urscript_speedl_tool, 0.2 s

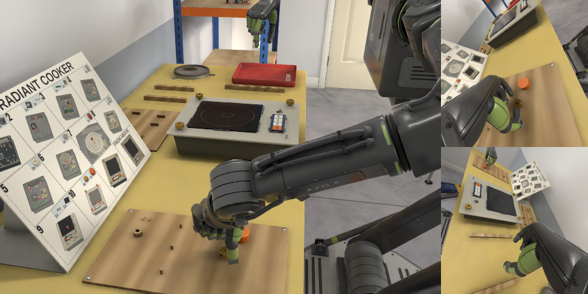R 136 307 1284, 0 100 0, -68 0 -73, 32, tips 15 14 125, 15 79 126, 6 44 75, -10 40 67, -22 39 60. L 8 486 531, -1 100 0, 23 0 -97, 17, tips 17 -25 107, 17 -70 108, 7 -44 74, -10 -40 66, -22 -39 60. Base. Camera 506, 0 47 88, 100 0 0

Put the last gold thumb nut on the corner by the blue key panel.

speedl(in_tool([0.000, 0.000, 0.000, 0.00, 0.00, 0.00]), a=5) # right
rq_move(171) # right
set_thumb([0.000, 0.000, 0.000]) # right
set_index([0.000, 0.000, 0.000]) # right
set_middle([0.000, 0.000, 0.000]) # right
set_ring([0.000, 0.000, 0.000]) # right
set_little([0.000, 0.000, 0.000]) # right
speedl(in_tool([-0.010, 0.000, 0.034, 0.00, 0.00, 0.00]), a=5) # left
rq_move(201) # left
set_thumb([0.000, 0.010, 0.000]) # left
set_index([0.002, -0.010, 0.000]) # left
set_middle([0.000, 0.000, 0.000]) # left
set_ring([0.000, 0.000, 0.000]) # left
set_little([0.000, 0.000, 0.000]) # left
set_base([0.000, 0.000, 0.00])
